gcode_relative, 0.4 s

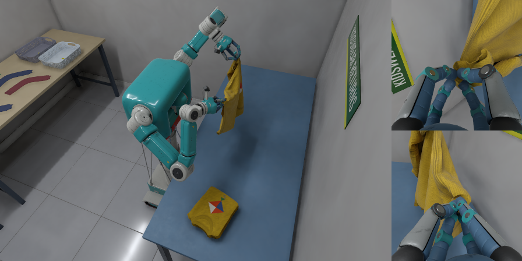R 400 -66 538, 45 85 -26, 72 -52 -46, 0, tips 0 -2 123, 6 0 128, 0 10 129, -5 0 128. L 399 171 638, 75 0 -66, -48 -70 -54, 5, tips 0 10 119, 6 0 119, 0 -9 119, -7 0 119. Base. Camera 658 -967 1383, -27 60 -75, 93 37 -4

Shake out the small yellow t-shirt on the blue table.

T1 G91 G1 X-0.2 Y-2.7 Z-1.2 A2.2 B11.4 C-4.1 S0.0
T2 G91 G1 X-1.2 Y0.5 Z-2.5 A-0.2 B1.3 C0.0 S0.0
